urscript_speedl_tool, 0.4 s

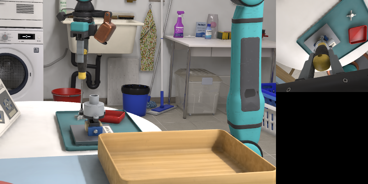R -173 237 1511, 0 100 0, 21 0 98, 31. Camera 1217, 1 22 98, 100 -5 0

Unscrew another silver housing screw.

speedl(in_tool([-0.001, 0.001, -0.001, 0.00, 0.01, 2.00]), a=5)
rq_move(202)
